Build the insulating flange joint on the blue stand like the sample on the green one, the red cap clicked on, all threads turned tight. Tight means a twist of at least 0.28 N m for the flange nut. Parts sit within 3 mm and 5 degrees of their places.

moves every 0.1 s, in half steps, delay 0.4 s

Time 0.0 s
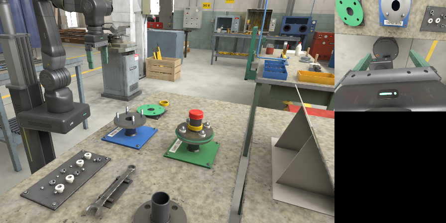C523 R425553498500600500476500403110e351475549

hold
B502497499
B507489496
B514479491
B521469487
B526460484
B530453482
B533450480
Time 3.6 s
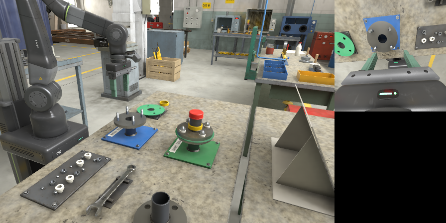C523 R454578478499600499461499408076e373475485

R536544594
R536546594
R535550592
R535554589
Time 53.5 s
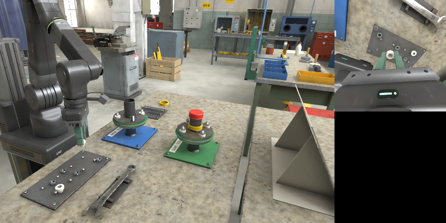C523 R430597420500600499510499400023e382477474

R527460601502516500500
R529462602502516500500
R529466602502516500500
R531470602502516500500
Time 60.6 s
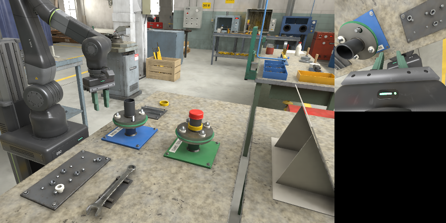C523 R433588452501600501434501425035e365475484

R478526392
R479528392
R480532394
R480536396
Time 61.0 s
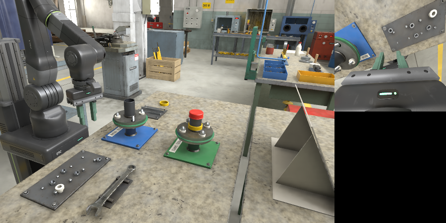C523 R428592429500600501435501424035e375476478

R481542398
R482550402
R482556412
R488560437
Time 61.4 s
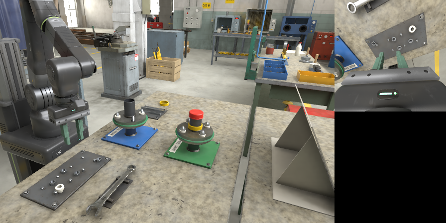C523 R423599406500600501435501424035e386479464

R494558463
R496544484
R497528497
R500514502
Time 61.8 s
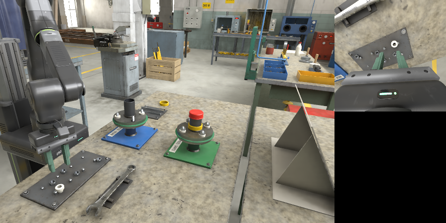C523 R419610388500600501435501424035e394485447

R500508502
hold
hold
hold
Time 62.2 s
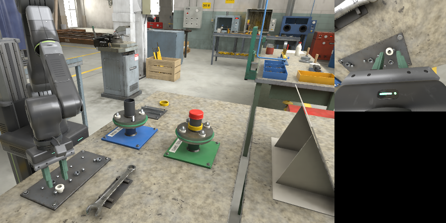C523 R419618385500600500435500424035e397489442

hold
R499498504
R499498506
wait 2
R500502502
R498514502
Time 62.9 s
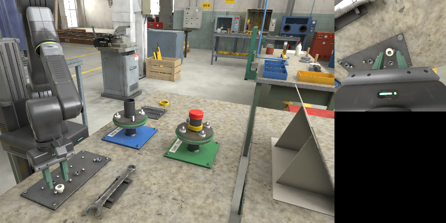C523 R419618385500600500435500424035e398489442

R498526502
R498524502
R498514502
hold
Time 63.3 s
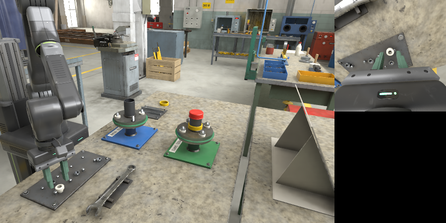C523 R419619386500600500435500424035e398489441

hold
R500498502500500500465
hold
hold
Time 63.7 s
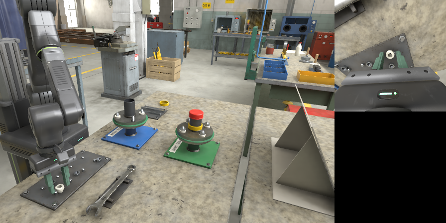C523 R419623386500600500435500424035e400491439

hold
hold
hold
hold
hold
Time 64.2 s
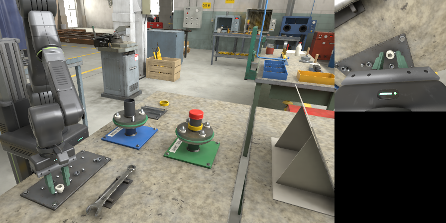C523 R419623386500600500435500424024e400491439

R501474504
R504448509
R513430532
R527426553
R539430571
R545440580
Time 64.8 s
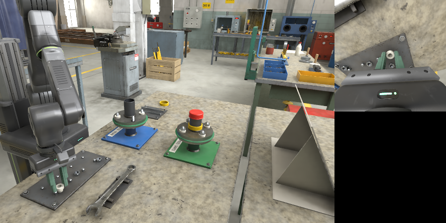C523 R419619386500600500435500424023e398488442

R548446585
R549450587
R549452587
R549454589
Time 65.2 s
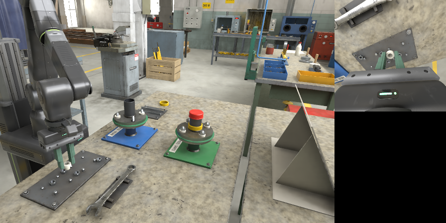C523 R426604398500600500435500424023e392481459

R549456589
R549456589
R549458591
R550464593
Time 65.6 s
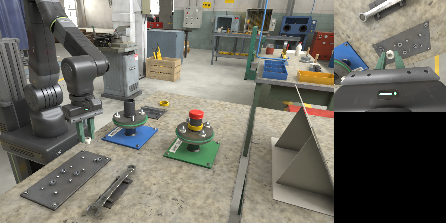C523 R437593417499600500435499424023e386478472

R552472593
R554482594
R554498594
R551516591
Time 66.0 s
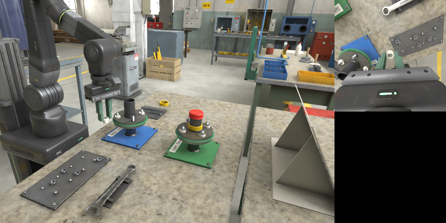C523 R448584437499600499435499424023e381476479

R541534571
R527544545
R513540522
R506530507
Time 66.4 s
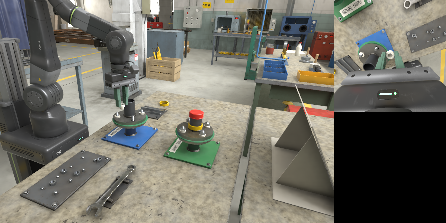C523 R460582458499600499435499424023e385477482

R500518500
R498510498
R498504498
hold
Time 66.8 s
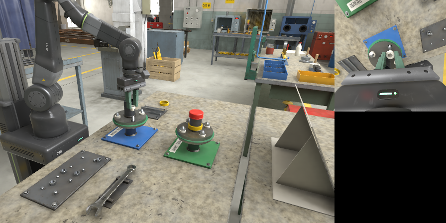C523 R465590466500600500435500424023e392478484

hold
hold
hold
R498500498
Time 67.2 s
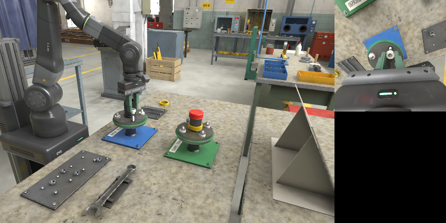C523 R465592466500600500435500424023e393478483

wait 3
R500512498
R500526498
R500532500
R498530500
R498530500
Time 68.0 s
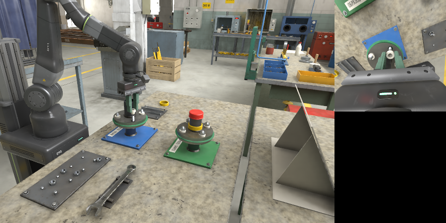C523 R465593466500600500435500424023e394479483

R498528500
R498522500
R498514498500496498500
R498504498500474498500
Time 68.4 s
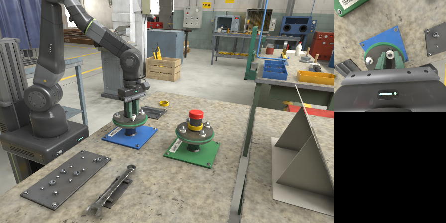C523 R465600466500600500435500424023e398480483

R498506498500452500500
R500506500500442500500
R500504500500444500500
R498504500500466500500
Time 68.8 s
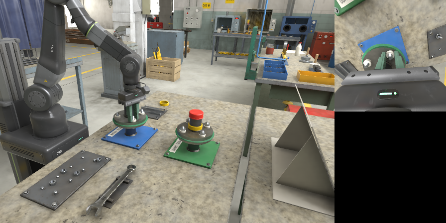C523 R465603466500600500441500419023e400480483

R498504500500488500500
hold
hold
R500500500500500500500
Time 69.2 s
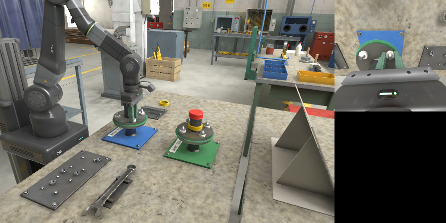C523 R465603466500600500473500404022e400481483

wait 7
R500500500500500500510
R500500500500500500509
hold
hold
hold
hold
R496494499
